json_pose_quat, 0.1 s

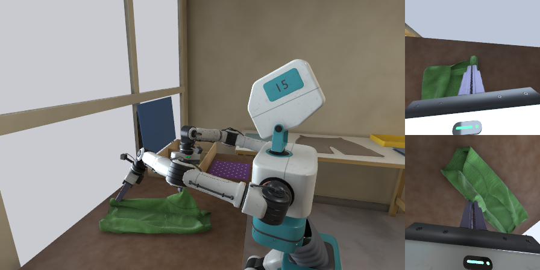R 464 90 123, 2 24 -97, 52 83 22, 4. L 748 198 54, 48 24 -84, 45 -89 0, 2. Base. Camera -21 860 631, 43 -86 -27, -90 -44 0
{"right": {"position": [0.464, 0.090, 0.123], "rotation": [0.023, -0.267, -0.956, -0.120], "gripper": 0.004}, "left": {"position": [0.748, 0.198, 0.054], "rotation": [0.064, -0.933, -0.223, -0.275], "gripper": 0.002}, "base": [0.000, 0.000, 0.000]}

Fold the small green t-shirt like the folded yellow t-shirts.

{"right": {"position": [0.472, 0.075, 0.124], "rotation": [0.001, -0.192, -0.975, -0.116], "gripper": 0.006}, "left": {"position": [0.751, 0.193, 0.053], "rotation": [0.064, -0.932, -0.223, -0.279], "gripper": 0.000}}
